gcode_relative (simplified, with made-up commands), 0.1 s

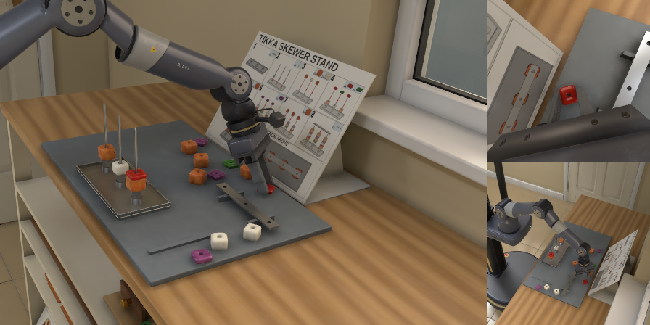R 726 -180 27, 25 -31 -92, -77 -63 1, 31. Base. Camera 56 -1072 585, 51 75 -42, 84 -54 6

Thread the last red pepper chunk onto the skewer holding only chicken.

G91 G1 X-0.9 Y1.3 Z12.4 A0.0 B0.1 C-0.2 S28.9
